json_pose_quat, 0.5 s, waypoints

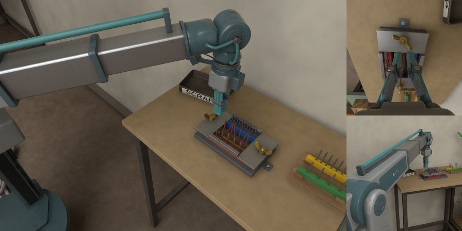R 529 641 99, 0 0 -100, -11 99 0, 9. Base. Camera 830 180 609, -52 48 -71, 70 71 -2
{"arm": {"position": [0.529, 0.641, 0.099], "rotation": [0.001, -0.053, 0.999, 0.001], "gripper": 0.009}, "base": [0.000, 0.000, 0.000]}

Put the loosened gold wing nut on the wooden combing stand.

{"arm": {"position": [0.513, 0.637, 0.092], "rotation": [0.001, -0.241, 0.970, 0.001], "gripper": 0.028}, "base": [-0.001, 0.000, 0.000]}
